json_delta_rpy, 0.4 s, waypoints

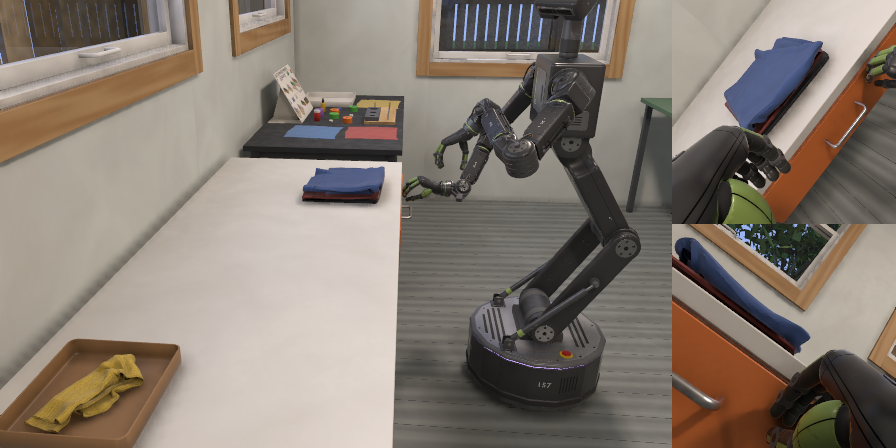R 535 -114 735, 82 13 -56, 55 11 83, 6, tips 15 36 125, 21 57 126, 4 57 125, -12 58 122, -27 60 110. L 386 135 944, 2 7 -100, -96 28 0, 55, tips 15 -12 124, 21 -81 125, 4 -82 125, -13 -82 122, -27 -84 110. Base. Camera 515 2147 1534, 12 -92 -38, -99 -13 0

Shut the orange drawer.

{"right": {"position": {"x": 7.8, "y": 0.7, "z": -0.1}, "rotation": {"roll": 0.0, "pitch": 0.2, "yaw": 0.0}, "grip": 0.09, "thumb": {"thumb_x": 0.0, "thumb_y": -0.2, "thumb_z": 0.0}, "index": {"index_x": 0.0, "index_y": 0.2, "index_z": 0.1}, "middle": {"middle_x": -0.1, "middle_y": 2.5, "middle_z": 0.8}, "ring": {"ring_x": 0.3, "ring_y": 0.6, "ring_z": 0.0}, "little": {"little_x": -0.1, "little_y": -0.1, "little_z": 0.0}}, "left": {"position": {"x": 0.3, "y": 0.0, "z": -0.1}, "thumb": {"thumb_x": 0.1, "thumb_y": 0.5, "thumb_z": -0.2}, "index": {"index_x": 0.0, "index_y": -0.8, "index_z": -0.1}, "middle": {"middle_x": 0.0, "middle_y": 0.1, "middle_z": 0.0}, "ring": {"ring_x": 0.0, "ring_y": -0.2, "ring_z": 0.0}, "little": {"little_x": 0.1, "little_y": -0.1, "little_z": 0.0}}, "base": {"forward": 0.0, "left": 0.2, "turn_left": 0.0}}
